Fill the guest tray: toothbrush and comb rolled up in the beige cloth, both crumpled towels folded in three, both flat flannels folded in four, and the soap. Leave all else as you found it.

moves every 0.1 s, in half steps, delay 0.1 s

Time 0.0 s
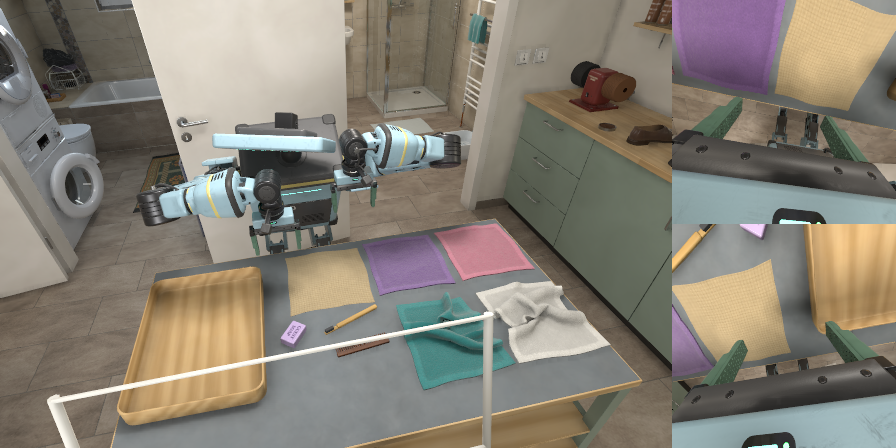C536 R450682469500600500402500482110e374640470 L507672504500600499402500481110e579637525

hold
E500494
E500479
E500457
E500431
E500405
E500381
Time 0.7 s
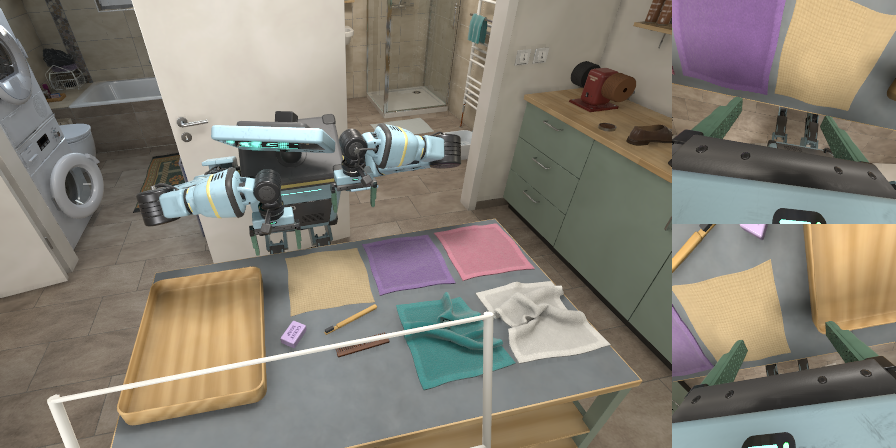C536 R450682469500600500402500482110e374640470 L507672504500600499402500481110e579637525

E514375
E568413
E621454
E660484
E672495
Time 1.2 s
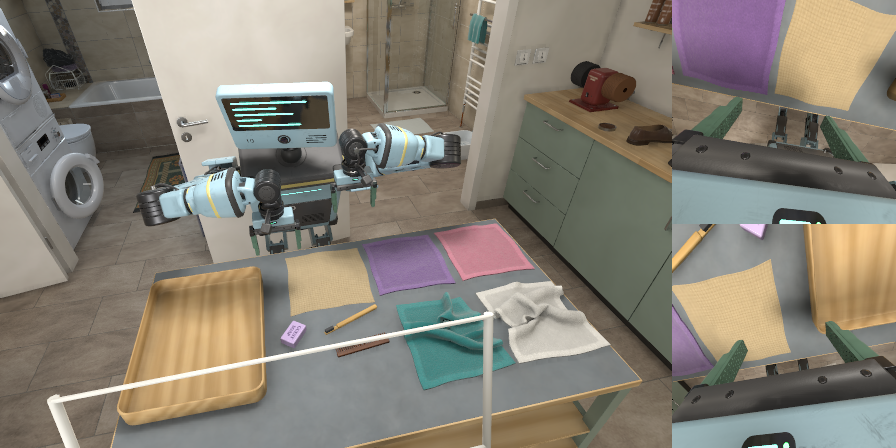C536 R450682469500600500402500482110e374640470 L507672504500600499402500481110e579637525

E673499
E625541
E571583
E527609
E509608
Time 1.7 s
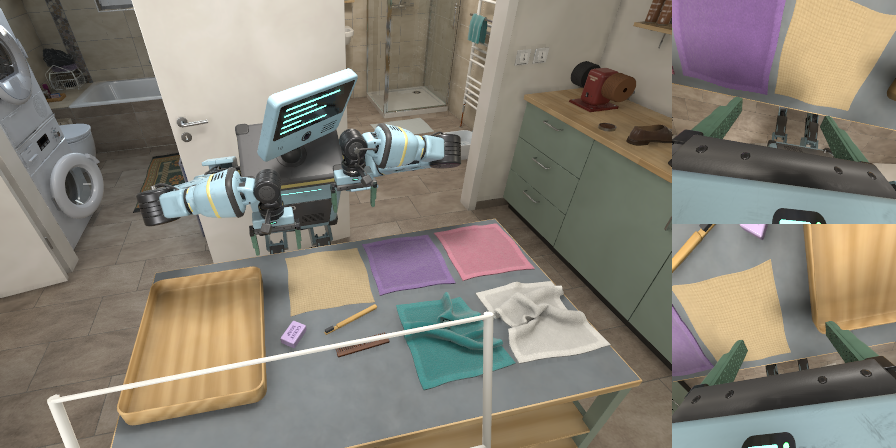C536 R450682469500600500402500482110e374640470 L507672504500600499402500481110e579637525

E503589
E501564
E500538
hold
hold
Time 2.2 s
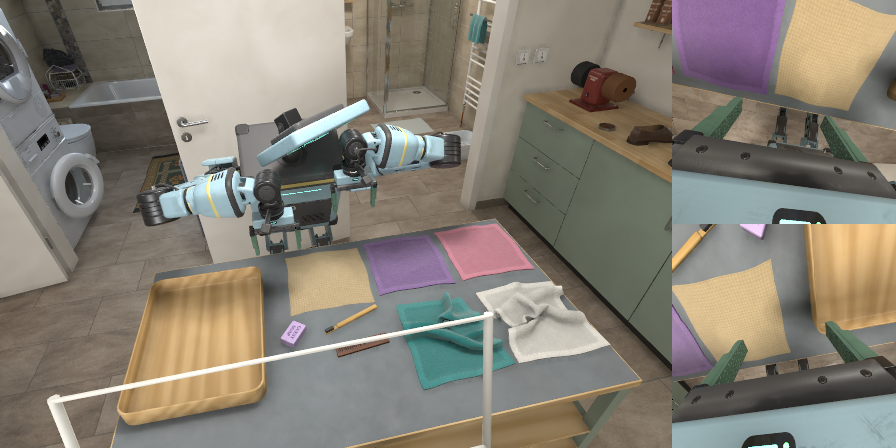C536 R450682469500600500402500482110e374640470 L507672504500600499402500481110e579637525

hold
hold
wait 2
L502500487500494500500
L506502473500488500495
L508504458500480500500
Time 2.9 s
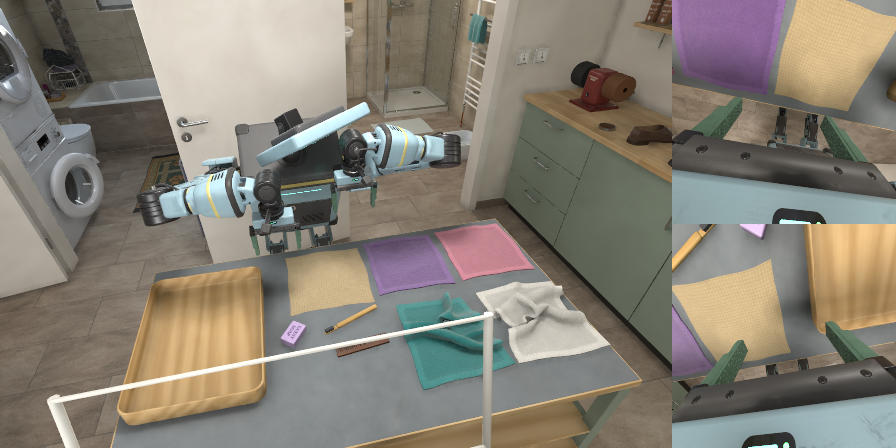C536 R450682469500600500402500482110e374640470 L507672504500600499402500480110e579637525

L512506447500472500492
L514508437500468500500
L514510434500466500496
L513514433499466498500
L513516433499466498497e490502485
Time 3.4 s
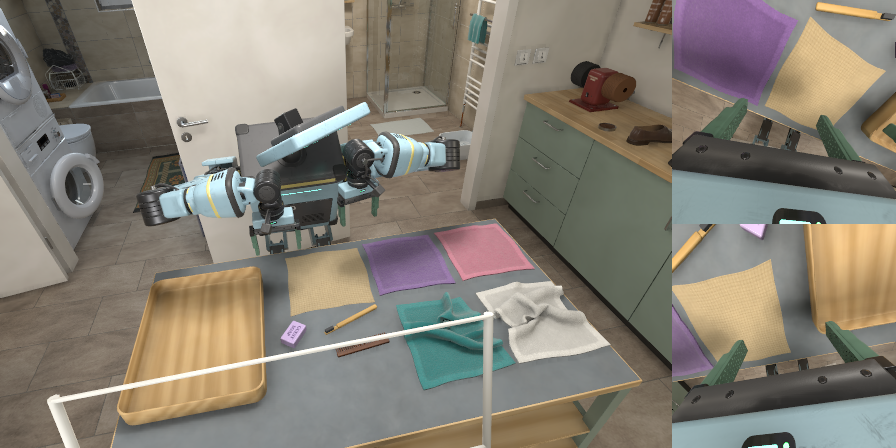C536 R450682469500600500402500482110e374640470 L511673489500600500411500455097e578639521

L513516433500466500500e487500485
L513516436500466500496
L513518436499464498500
L513520436499464498496
L513522436500466500500
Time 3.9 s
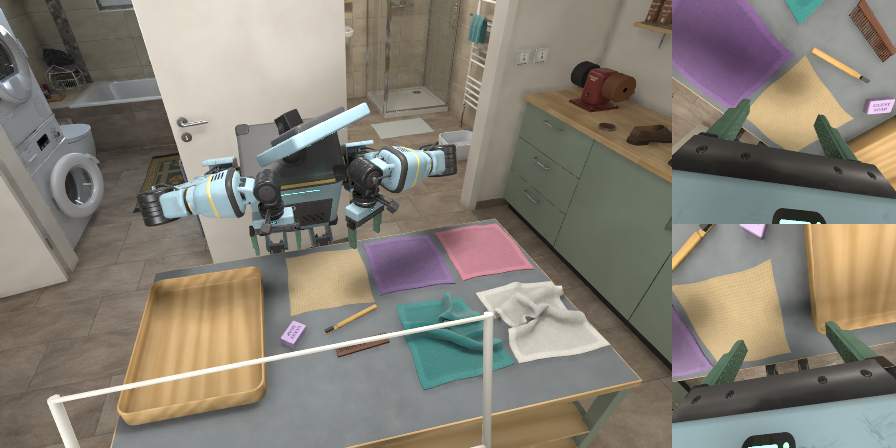C536 R450682469500600500402500482110e374641470 L514678471500600500430500429090e574640516

L511522437498466501496
L510522438497466500500
L507526438499466498495e476506476
L503528439500466500500e471504473
L500530439500466500496
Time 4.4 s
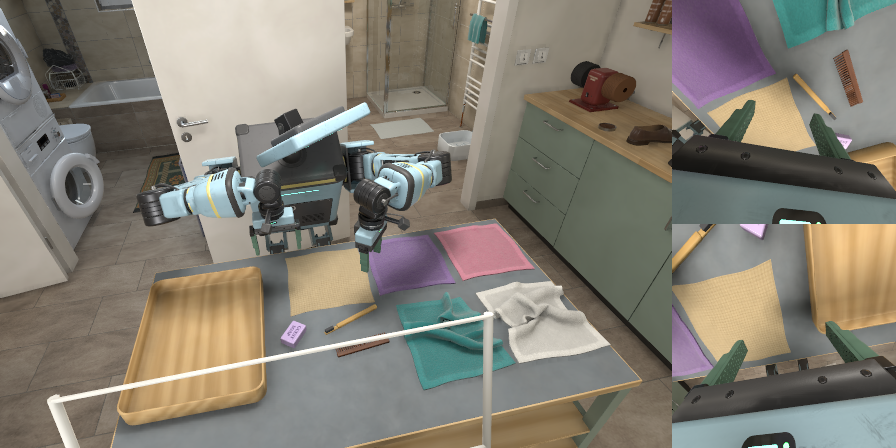C536 R450682469500600500402500482110e374641470 L517684453500600500457500410077e568643509

L493534437499466498500
L490536437499466498495
L486540438497466500500
L482542436497466500496
L479544439500466500500
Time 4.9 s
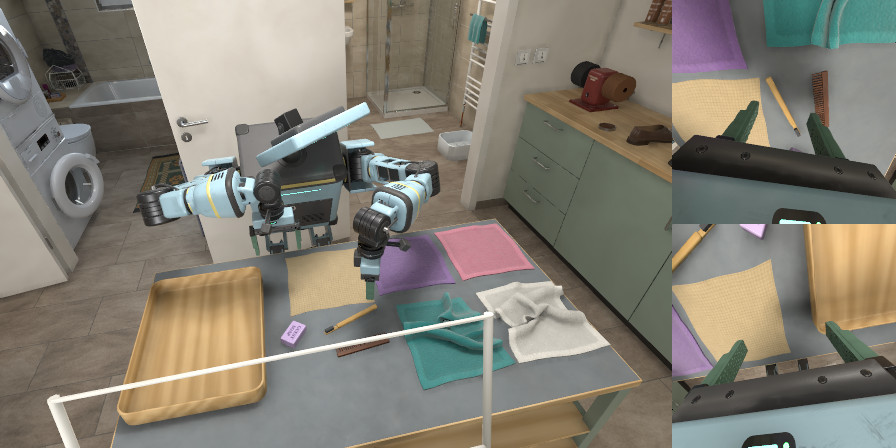C536 R450682469500600500402500482110e374641470 L515693436500600500489500401068e557647500

L476546439500466500496
L476546442497468500500
L477544446497470500500e435520474
L483534459499476498500e441516478
L486520472499484498500
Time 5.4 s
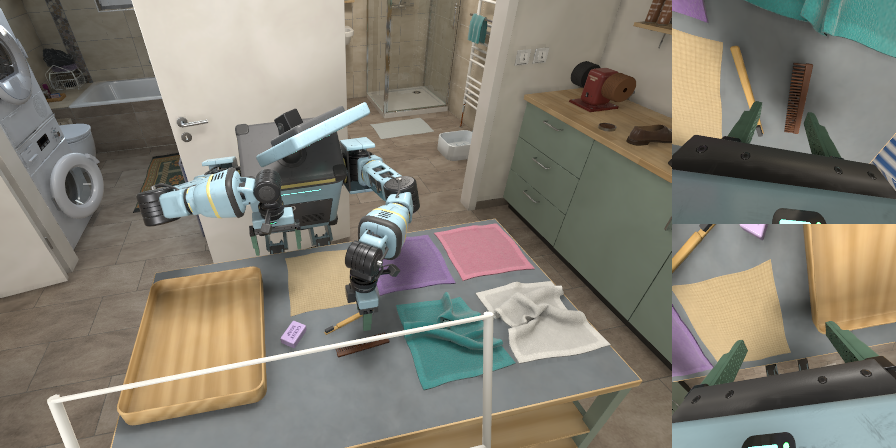C536 R450682469500600500402500482110e374641470 L509706420500600500520500402060e540654491

L492512485
L499504496500498500497
hold
hold
L498500501
